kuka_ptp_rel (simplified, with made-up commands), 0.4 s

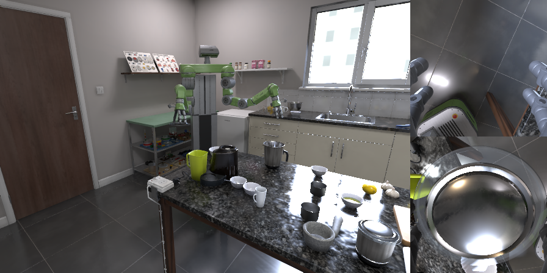R joints 21 0 59 75 117 151 -93, 544 -368 293, 32 -12 -94, -94 -18 -30, 126, tips 18 -77 145, 18 80 143, -18 80 143, -18 -78 144. L joints 39 2 67 55 128 137 -120, 491 524 277, 23 18 -96, 85 -51 11, 112, tips 18 64 147, 18 -64 146, -18 -64 146, -18 64 146. Torso joints 741. Base. Camera 2097 -599 628, -93 26 -27, 27 96 -1

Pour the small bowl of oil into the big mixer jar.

R: GRIP(125.5)
R: SET_index({index_x 0.0, index_y 0.7, index_z 1.0})
R: SET_middle({middle_x 0.0, middle_y -0.3, middle_z 0.9})
R: SET_ring({ring_x 0.0, ring_y -1.2, ring_z 0.9})
L: PTP_REL {A1 0.01, A2 0.06, A3 -0.06, A4 -0.03, A5 0.03, A6 -0.04, A7 0.02}
L: GRIP(112.2)
SET_base({forward -11.7, left 56.1, turn_left -2.27})
